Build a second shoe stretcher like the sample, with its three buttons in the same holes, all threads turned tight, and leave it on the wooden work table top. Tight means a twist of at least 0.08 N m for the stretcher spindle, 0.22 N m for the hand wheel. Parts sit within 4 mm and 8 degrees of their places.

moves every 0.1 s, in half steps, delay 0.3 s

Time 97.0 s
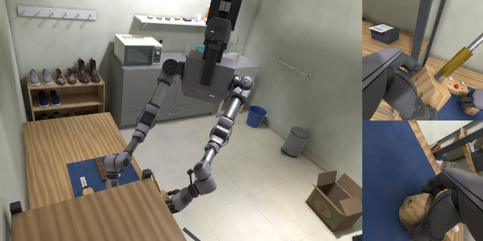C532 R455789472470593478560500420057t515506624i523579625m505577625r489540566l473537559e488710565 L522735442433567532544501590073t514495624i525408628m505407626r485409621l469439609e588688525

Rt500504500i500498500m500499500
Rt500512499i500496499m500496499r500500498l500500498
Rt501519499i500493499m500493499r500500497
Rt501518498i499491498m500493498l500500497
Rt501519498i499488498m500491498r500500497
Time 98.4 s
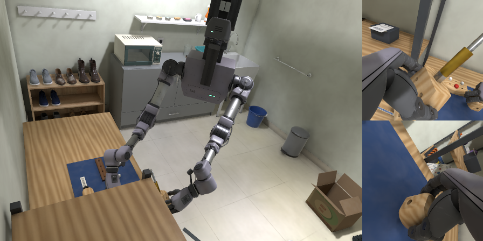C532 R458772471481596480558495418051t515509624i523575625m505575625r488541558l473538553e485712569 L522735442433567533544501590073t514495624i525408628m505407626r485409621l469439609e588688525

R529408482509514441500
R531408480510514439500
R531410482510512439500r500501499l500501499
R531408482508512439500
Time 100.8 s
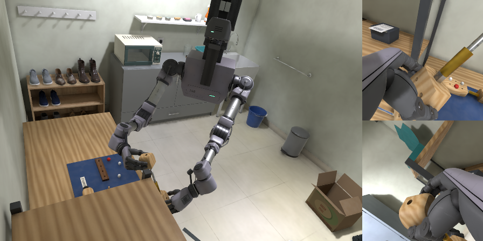C532 R497689454596491474473490404051t515509624i523575625m505575625r488543556l472540550e480709568 L522735442433567532544501590073t514495624i525408628m505407626r485409621l469439609e588688525

R505508493500500502500
R505508493500500502500
R505508495
R503510495
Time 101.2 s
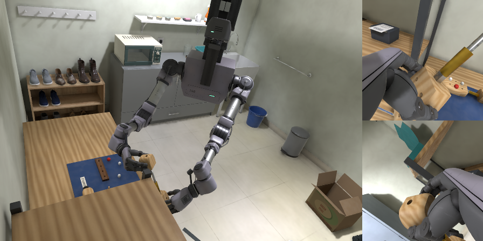C532 R498690453596492474473490404051t515509624i523575625m505575625r488543556l472540550e481709567 L522735442433567532544501590073t514495624i525408628m505407626r485409621l469439609e588688525

R504510497
R504508497
R504510497
R504510497
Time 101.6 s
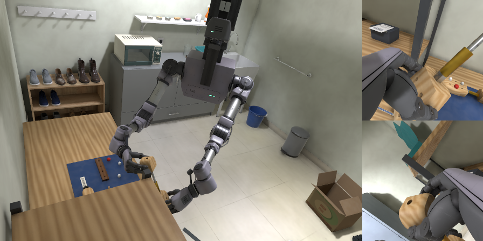C532 R499692452596492474473490404051t515509624i523575625m505575625r488543556l472540550e482709566 L522735442433567532544501590073t514495624i525408628m505407626r485409621l469439609e588688525

R504506497
hold
hold
R502502498t503519498
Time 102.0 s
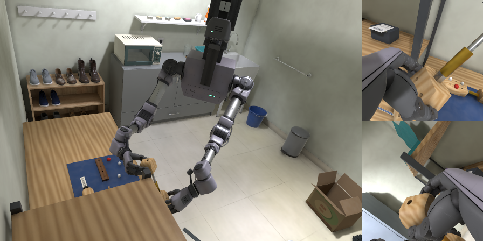C532 R500694452596493474473490404051t515509624i523575625m505575625r488543556l472540550e482709566 L522735442433567532544501590073t514495624i525408628m505407626r485409621l469439609e588688525

R511524494498502502500
R520546488
R522548489
R518536490
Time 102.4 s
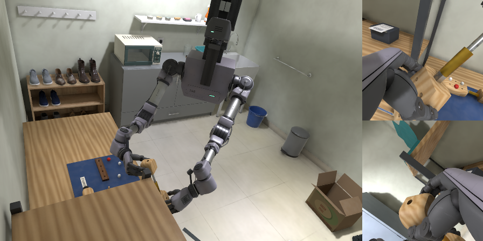C532 R500697451596493474473489404051t516509624i523575625m505574625r488543556l472540550e483709566 L522735442433567532544501590073t514495624i525408628m505407626r485409621l469439609e588688525

R513528491
R509520494
R504510497
hold
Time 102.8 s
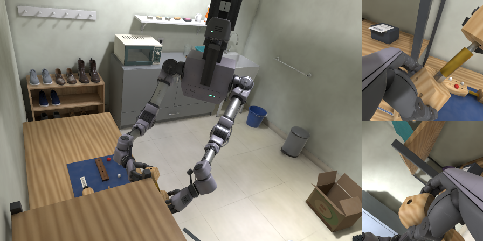C532 R505706449596493473473489404051t516509624i523575625m505574625r488543556l472540550e487709564 L522735442433567532544501590073t513495624i525408628m505407626r485408621l469439609e588688525

hold
Rt501514499i499491499m500494499
R500500500502500500500t500505500i500497500m500498500
R500500500504500497500t500499500i500501500m500501500
R498500498
R498500498504498499500t501499500i500501500
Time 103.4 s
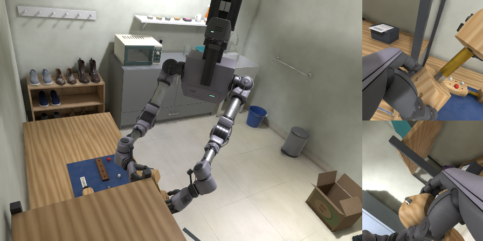C532 R505707449596493473473489404051t516508624i523575626m505575625r488543556l472540550e487709564 L522735442433567532544501590073t513495624i525408628m505407626r485408621l469439609e588688525

R492498502i500501500m500501500
R463500509t501498500i500503500m500503500
R433508520500500502500t500494500i501508500m500510500r500499503l500499503
R424520527497496515500t499492500i501513500m500514500r500499505l500499504
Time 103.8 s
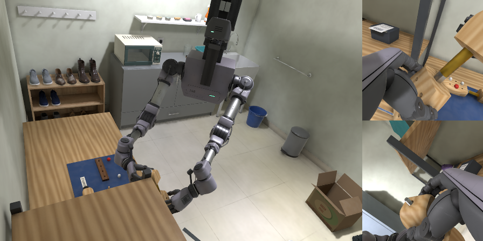C532 R505707449596493474473492404055t516506624i523577626m505576625r488543556l472540550e487709564 L522735442433567532544501590073t513495624i525408628m505407626r485408621l469439609e588688525

R435534533492492530500t499492500i501513500m500514500r500499505l500499505
R456544533488488541500t499496500m500508500r500499505l500499505
R476550533487484549500t499500500r500499505l500499504
R492550530486482552500t500502500r500499504l500499503
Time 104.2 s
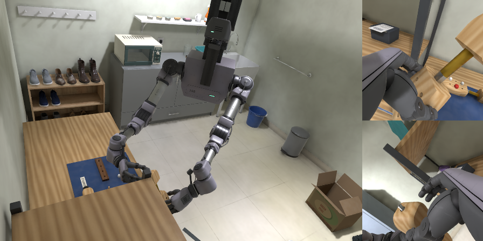C532 R492711454597500476476488404073t515500624i524587626m505588625r488542559l473539553e476706566 L522735442433567532544501590073t513495624i525408628m505407626r485408621l469439609e588688525

R496552529486482552500t500503500r500499503l500499502
R502554528485480550500
R506556529483476550500l500500501
R514554528485474548500
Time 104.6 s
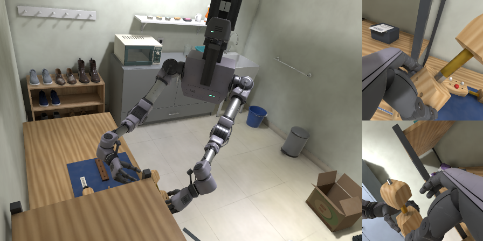C532 R487723462593534485495472404079t515498624i525593626m505593625r489541565l473538558e473704566 L522735442433567532544501590073t513495624i525408628m505407626r485408621l469439609e588688525

R520554527485472548500
R525554524485470546500
R529556525484468544500
R538558525486466544500
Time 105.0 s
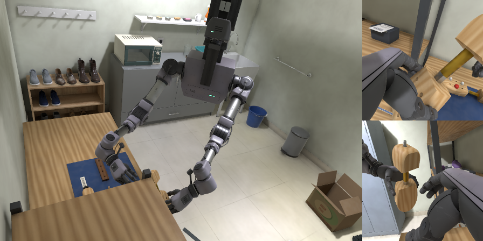C532 R488737469576565495524465410078t515500624i525593626m505593625r489540566l473538560e476706566 L522735442433567532544501590073t513495624i525408628m505407626r485408621l469439609e588688525

R544558524486466544500
R549558523486464542500
R553560522487460539500
R559562521489458537500
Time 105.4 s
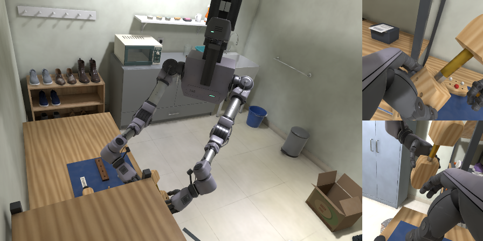C532 R494750475550586502557468424078t515500624i525593626m505593625r489540566l473538560e485709565 L522735442433567532544501590073t513495624i525408628m505407626r485408621l469439609e588688525

R565562520489458537500
R571564520489456537500
R567566519490460533500
R545568511494472522500
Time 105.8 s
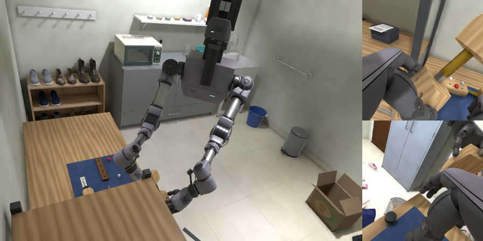C532 R505764480522597503584483448078t515500624i525593626m505593625r489540566l473538560e500712563 L522735442433567532544501590073t513495624i525408628m505407626r485408621l469439609e588688525

R522564506496486511500
R504540501
R502512500500500502500
R500500498
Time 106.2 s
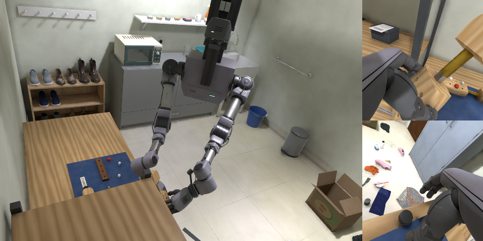C532 R517780483502600500596498472078t515500624i525593626m505593625r489540566l473538560e511711561 L522735442433567532544501590073t513495624i525408628m505407626r485408621l469439609e588688525

hold
hold
hold
R500516498t500504500i500498500m500496500
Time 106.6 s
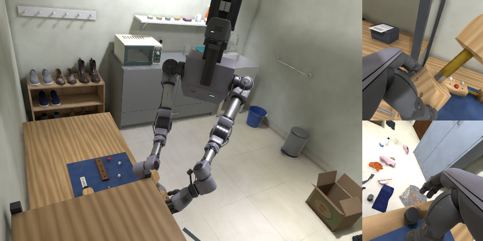C532 R517783483500600500596500473078t515500624i525593626m505593625r489540566l473538560e512711560 L522735442433567532544501590073t513495624i525408628m505407626r485408621l469439609e588688525

R500532498t500508500i499494500m500493500
R500534500t500511500i499491500m500490500
R500530498t500511500i499490500m500490500
R500518498t500505500i500496500m500495500
Rt500504500i500496500m500496500
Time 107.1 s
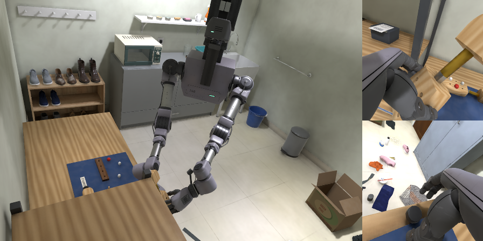C532 R517787483500600500596500473068t515505624i524589626m505588625r489540566l473538560e511709558 L522735442433567532544501590073t513495624i525408628m505407626r485408621l469439609e588688525

R498500500t500501500i500499500m500499500
Rt500508499i500496499m500496499r500500498l500500498
Rt500501500i500498500m500498500r500500501l500500499
Rt500503500i500495500m500495500r500500501l500500501
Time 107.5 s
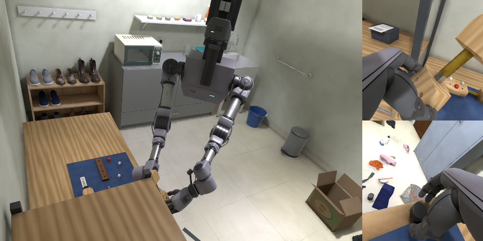C532 R517791483500600500596500473052t515513624i524582626m505580625r489540566l473538560e510708556 L522735442433567532544501590073t513495624i525408628m505407626r485408621l469439609e588688525

Rt500503500i500495500r500500501l500500501
Rt500504500i500495500m500496500
Rt500504500i500495500m500496500
Rt500503500i500495500m500496500
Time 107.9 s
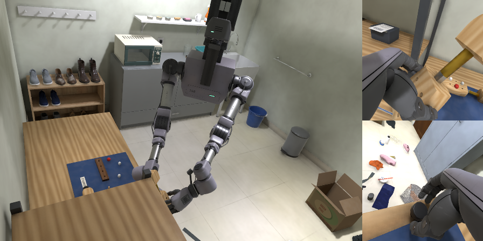C532 R517791483500600500596500473045t515517624i523577626m505576625r489540566l473538559e510708556 L522735442433567532544501590073t513495624i525408628m505407626r485408621l469439609e588688525

Rt500503500i500495500m500496500
Rt500503500i500495500m500496500
Rt500503500i500495500m500496500
Rt500504500i500495500m500496500
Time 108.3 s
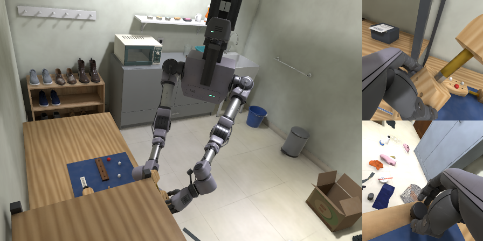C532 R517791483500600500596500473035t515521624i523571625m505571625r489540566l473538559e510708556 L522735442433567532544501590073t513495624i525408628m505407626r485408621l469439609e588688525

Rt500499500i500500499m500496500
Rm500496500
Rt500504500i500497500m500499500
Rt501513498i499493499m500497499r500500498l500500498
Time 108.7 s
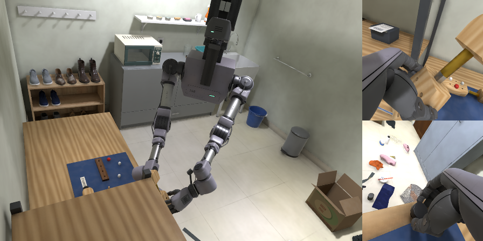C532 R517791483500600500596500473029t515523624i522567626m505567625r489540566l473538559e510708556 L522735442433567532544501590073t513495624i525408628m505407626r485408621l469439609e588688525

Rt501514497i499492499m500497498r500500497
Rt501514497i499492498m500495498r500500497l500500497
R500494498t501514497i499491498m500494498r500500497
R500466498t501514497m500494498r500500497l500500498
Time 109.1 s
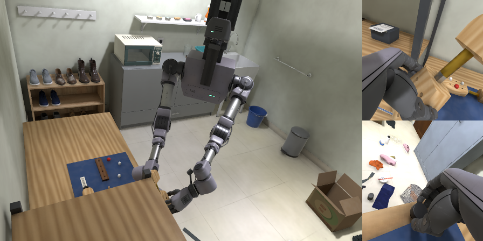C532 R517791483500600500596500473027t515524625i522566626m505566625r489540565l473538558e510708556 L522735442433567532544501590073t513495624i525408628m505407626r485408621l469439609e588688525

R500432500498498498500t502515497r500500497l500500498
R495406507497496495500t502516496r500500497l500500498
R490390512495492493500t502518495i499490497m500493497r500501497l500500498
R484384513492490489500t502520495i499488497m500492497l500501498
